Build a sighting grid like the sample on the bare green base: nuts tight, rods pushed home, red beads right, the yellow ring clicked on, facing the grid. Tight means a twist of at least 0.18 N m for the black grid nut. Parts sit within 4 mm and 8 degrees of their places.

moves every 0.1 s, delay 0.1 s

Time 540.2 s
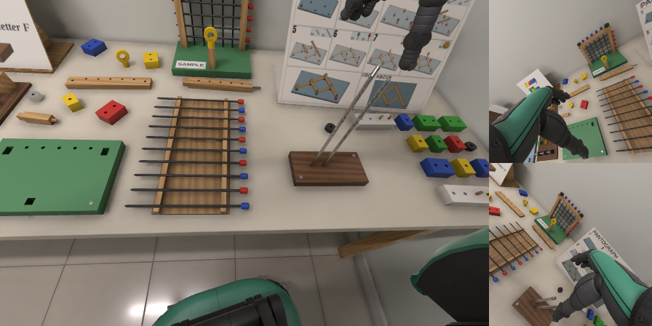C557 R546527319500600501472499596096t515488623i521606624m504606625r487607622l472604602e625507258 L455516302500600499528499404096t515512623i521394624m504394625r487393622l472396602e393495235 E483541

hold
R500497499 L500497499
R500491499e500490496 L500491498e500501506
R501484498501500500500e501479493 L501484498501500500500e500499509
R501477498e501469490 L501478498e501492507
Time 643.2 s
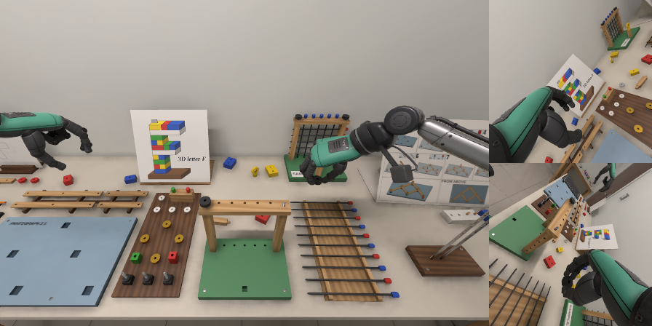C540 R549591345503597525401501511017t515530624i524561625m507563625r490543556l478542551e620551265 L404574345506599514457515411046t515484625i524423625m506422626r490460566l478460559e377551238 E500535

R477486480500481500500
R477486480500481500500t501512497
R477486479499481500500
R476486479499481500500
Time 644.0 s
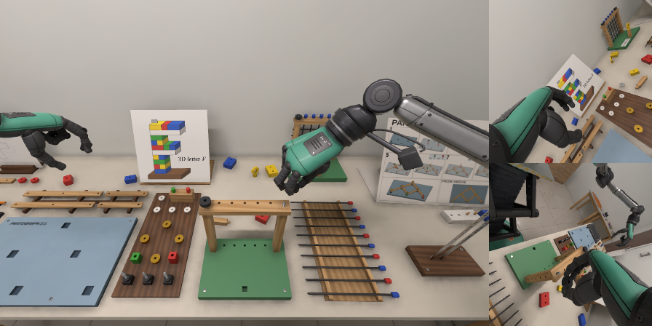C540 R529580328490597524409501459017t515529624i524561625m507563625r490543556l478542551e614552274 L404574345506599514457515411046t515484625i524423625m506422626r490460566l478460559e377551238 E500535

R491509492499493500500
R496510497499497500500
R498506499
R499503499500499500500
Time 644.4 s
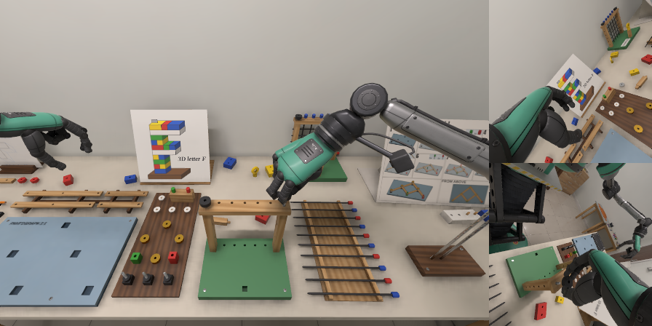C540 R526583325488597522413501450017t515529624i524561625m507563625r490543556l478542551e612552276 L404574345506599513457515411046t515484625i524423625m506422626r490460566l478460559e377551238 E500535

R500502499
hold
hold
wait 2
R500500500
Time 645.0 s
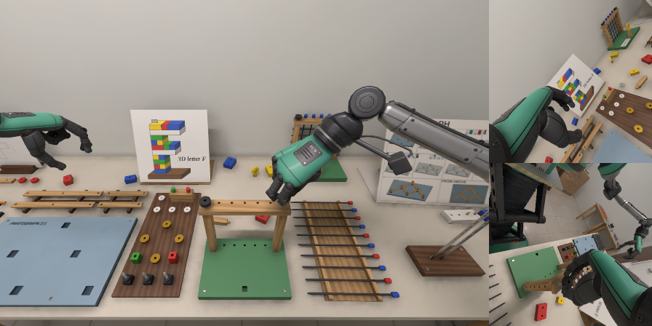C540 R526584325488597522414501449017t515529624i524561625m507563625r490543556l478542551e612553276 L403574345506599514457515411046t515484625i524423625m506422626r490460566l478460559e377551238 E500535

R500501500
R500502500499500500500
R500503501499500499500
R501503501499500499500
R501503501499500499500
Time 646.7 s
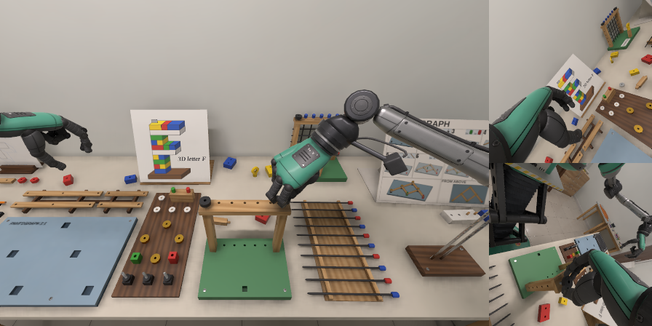C540 R526586325489597520414500449017t515529624i524561625m507563625r490543556l478542551e611553277 L404574345506599514457515411046t515484625i524423625m506422626r490460566l478460559e377551238 E500535

R500504500
R500505500
R500504499
R500503499500503500500
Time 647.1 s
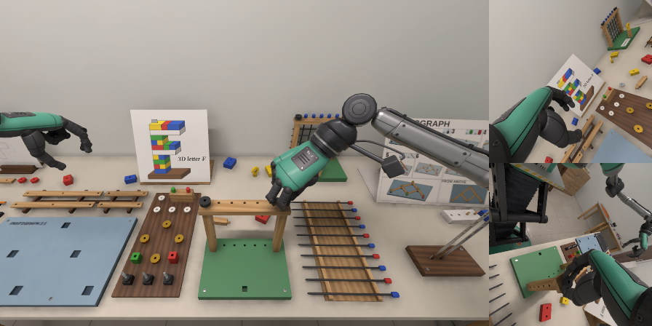C540 R526588326490598520414501449017t515529624i524561625m507563625r490543556l478542551e611554277 L404574345506599514457515411046t515484625i524423625m506422626r490460566l478460559e377551238 E500535

R500503499500506500500
R500502500500511500500
R499501500500516500500
R499501499500519500500t502514496m499492496
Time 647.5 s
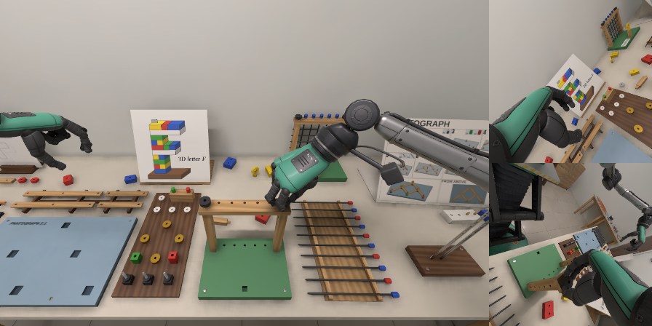C540 R526589326492598521409501459017t515529624i524560625m507563625r490543556l478542551e612554275 L404574345506599514457515411046t515484625i524423625m506422626r490460566l478460559e377551238 E500535

R499501499500519500500t502516496i499494498m499491496
R499501500500519501500t503517495
R499501500500519501500m500491496
R499501500500517500500i499494498
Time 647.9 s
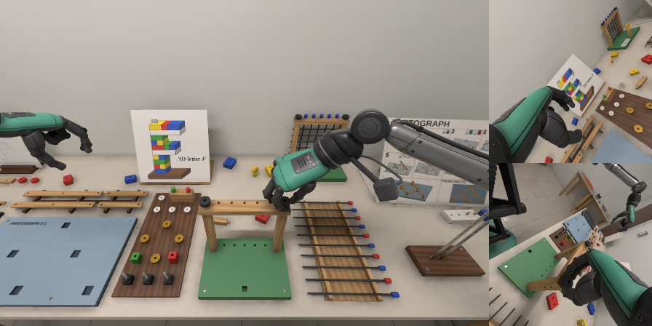C540 R526589326497598522401500485017t515530624i524560625m506563624r490543556l478542551e615553272 L404574345506599514457515411046t515484625i524423625m506422626r490460566l478460559e377551238 E500535

R499501500500514500500t502517495
R499501500500509500500
R500501500500505500500
hold
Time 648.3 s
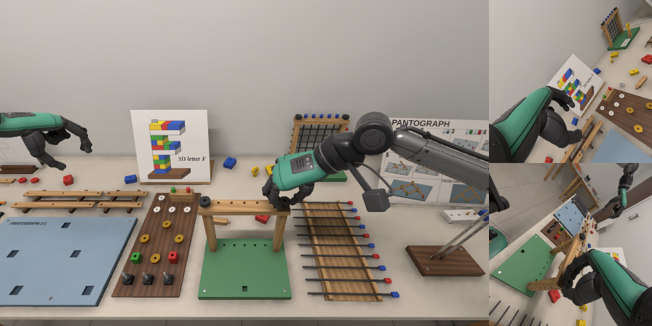C540 R525589326501598522400500503016t515530624i524560625m507563624r490543556l478542551e617553270 L404574345506599514457515411046t515484625i524423625m506422626r490460566l478460559e377551238 E500535

R500501500500501500500
hold
hold
R500500500t502513496i499495498m499493497 L515500496499502500500t500497500i499503500m500503500
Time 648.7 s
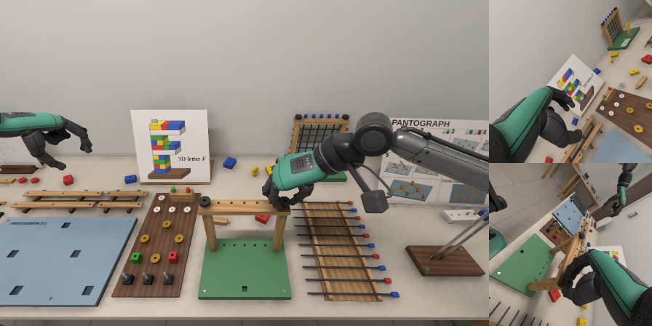C540 R525589326501597522400500504016t515530624i524560625m507563624r490543556l478542551e617552269 L404574345506599514457515411046t515484625i524423625m506422626r490460566l478460559e377551238 E500535

R500499499t501504499i500498499m500498499 L531501493499505501500i499502500m500502500
Rt500499500i500501500m500501500 L545502489498507502500t500492499i499504500m500504499r500500498l501500499
R501497500t500499500i500501500 L551502487498508502500t500499500i500501500m500501500r500500501l501501500
R501489498t500498500i500502500m500502500 L555502486497509502500t500494499i500503499m500504499r500500499
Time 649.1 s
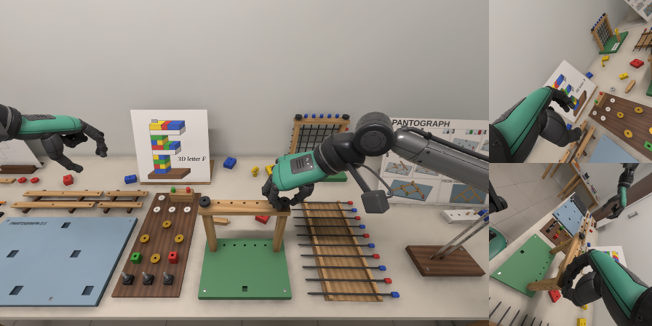C540 R525589325501598522400500504019t515528624i524561625m506564625r490543556l478542551e617552269 L417575342505599511450512414038t515479624i523426625m506426625r490460565l479460559e377551239 E500535

R500481496499501500500t500498500i500503500m500502500e502490501 L556502486497509501500t500502500i501500500m500501500r500500501l500500501
R500480497498506501500t500495500i500508500m500506500r500499501l500499501 L557502486498509501500t500501500
R499484499497510501500t500493500i500511500m500508500r500497503 L557502486498509501500
R500489501496513502500r500498506l501498505 L557502486497509502500
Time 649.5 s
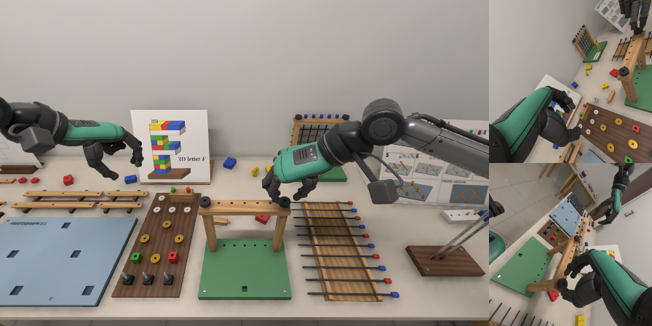C540 R526582324501598520400500509027t515525624i524566625m506568625r490542556l478541551e618550270 L440576336504600507439508421037t515479624i524427625m506427625r490460566l479461559e379556246 E500535

R500492502495515502500m500504501l501499504 L557502486497509502500
R500494503495516502500i499502500r500500503l501499506 L557503486497509502500
R500494502496516502500r500500502 L556503486498509501500
R500495502496516502500r500500502l500499504 L555504487498509501500
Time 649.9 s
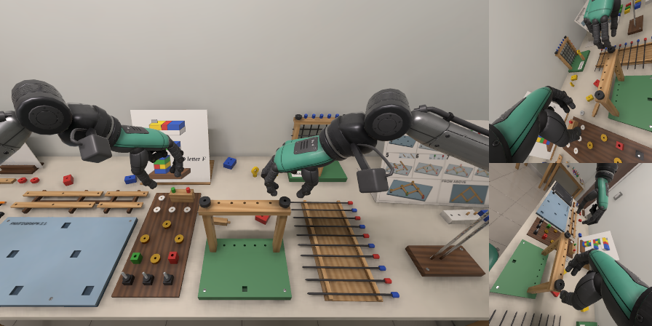C540 R525579325502599513405498530038t515520624i524573625m506573625r490540562l479540557e618548270 L463577330501600502430503429037t515479624i524427625m506427625r490460566l479461560e387564259 E500535

R501497502495516502500r500500502l500500502 L550507488498508501500
R500498503495515502500r500500502 L533513491498505501500
R500499503496514502500r500500502 L515517496
R499501502496513501500r500500502 L504515498500501500500
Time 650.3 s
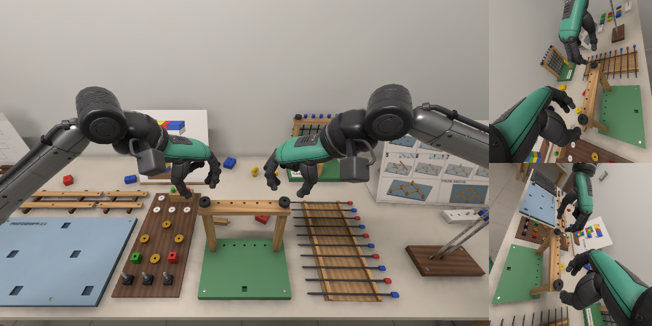C540 R525578326501600506414498551038t515520624i523573625m506573626r490540564l478539559e617548270 L480581325500600500423499436037t515479624i524427625m506427625r490460566l479461560e397570270 E500535

R500504501497512501500 L501508499
R500509501498509501500 L500503500
R501512500499505501500 L500502500
R500510500499502500500
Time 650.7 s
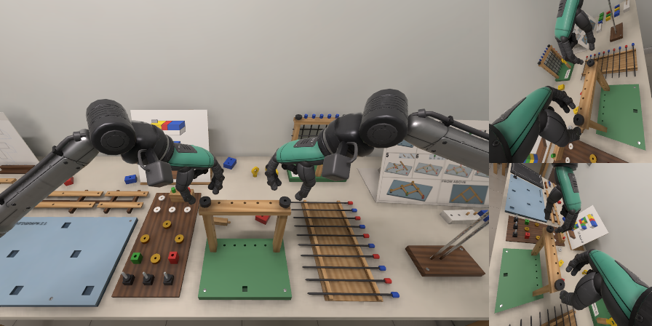C540 R526580326500600502422499563038t515520624i523573625m506573626r490540566l478539559e618548270 L481584325500600500423500436037t515479624i524427625m506427625r490460566l479461560e398571269 E500535

R500506500
R500504500500501500500
L500500500
hold
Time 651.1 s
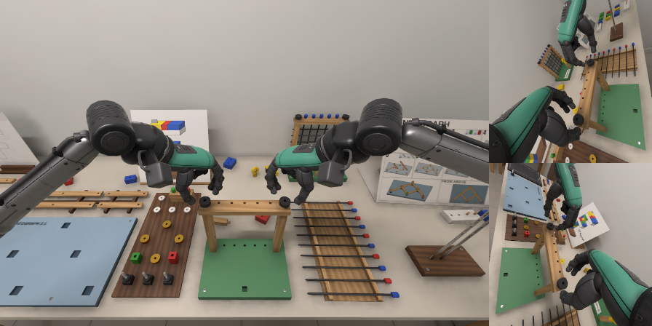C540 R526583326500600501424499564038t515520624i523573625m506573626r490540566l478539559e618550270 L481584325500600500423500436037t515479624i524427625m506427625r490460566l479461560e398571269 E500535

hold
hold
R499499500500493500500 L500499500500494500500
R500499500500485500500 L500498500499486499500
R500500500500473500500 L500499500500473500500
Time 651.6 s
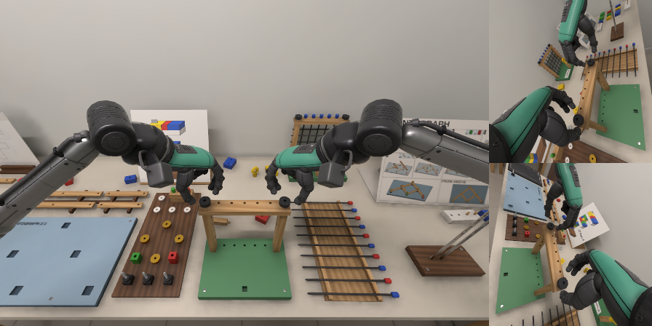C540 R526583326500600501422499562038t515520624i523573625m506573626r490540566l478539559e617550270 L481584325500600500425500434037t515479624i524427625m506427625r490460566l479461560e398571269 E500535

R501501500500463500500 L500502500500463500500
R500502501500455500500 L501502500500454500500
R500502501500450500500e480505523 L501502500500450500500
R500502501500451500500 L501501500500451500500
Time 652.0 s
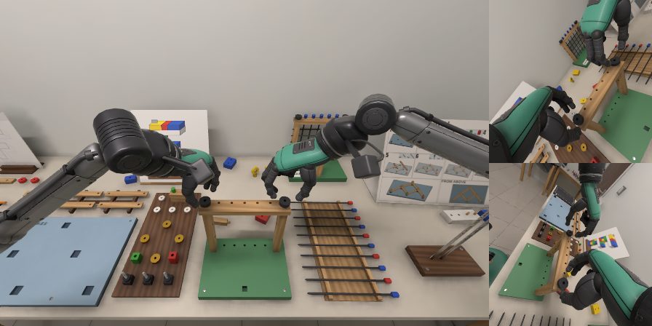C540 R526583326500600501402500519038t515520624i523573625m506573626r490540566l478539559e614551273 L481585325500600499464499407037t515479624i524427625m506427625r490460566l479461560e402574272 E500535

R500502500500456500500 L500502500500456501500e530501524
R500505500500466500500 L501505500500467501500e514483523
R500508500500477499500 L500507500500478501500e499471520
R500511500500489499500 L499509500500488501500e494476511
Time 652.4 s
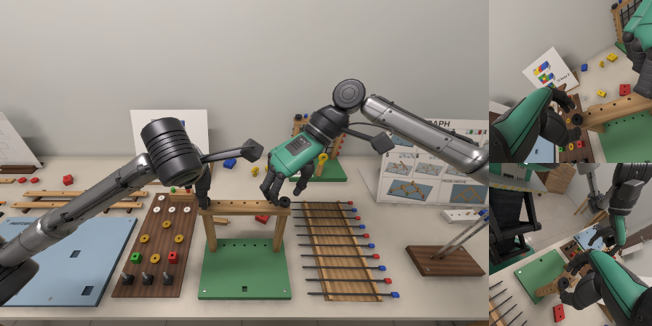C540 R526585326499600501409500459038t515520624i523573625m506573626r490540566l478539559e605553282 L481586325501600499523499403037t515479624i524427625m506427625r490460566l479461560e412573280 E500535

R500511499 L499509500e495487504
R500507499 L500506500e495493500
L500504499e496495501
R500500500 Le497496501
